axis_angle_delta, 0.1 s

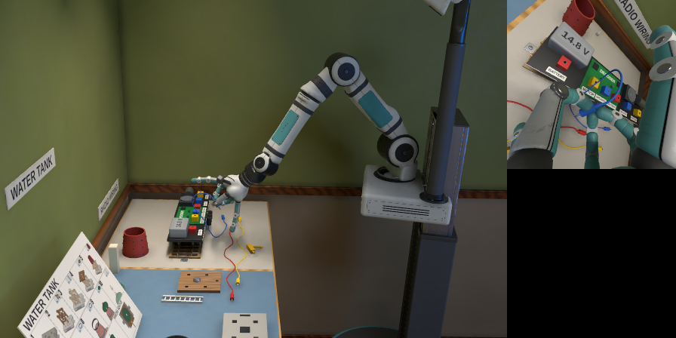R 684 168 153, 74 -2 -67, -7 -100 -4, 10, tips 0 -11 131, 109 -35 131, 9 11 130, -6 11 132, -111 -36 130. Base. Camera 165 1856 902, 21 -92 -33, -97 -23 3

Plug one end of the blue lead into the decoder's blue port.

position: 4.4 -2.2 -1.1; rotation: -0.41 -0.20 0.89 3.9; gripper: 0.0; thumb: 0.0 0.6 -0.4; index: 0.2 -0.1 -0.2; middle: -0.2 -0.2 -0.2; ring: 0.4 -0.8 -0.6; little: -0.1 0.0 -0.1
base: 0.0 0.0 0.0
